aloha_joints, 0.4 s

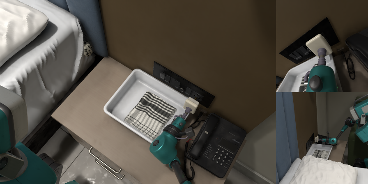R joints 105 50 -115 85 -52 -61 -16, 630 -237 116, 100 0 -2, -1 -94 -34, 0. Torso joints 146. Camera 221 -300 1002, 36 26 -90, 58 -82 0
[1.836, 0.872, -1.999, 1.485, -0.902, -1.059, -0.288, 0.00, 0.146]

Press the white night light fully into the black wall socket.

[1.832, 0.854, -1.992, 1.456, -0.903, -1.062, -0.275, 0.00, 0.146]
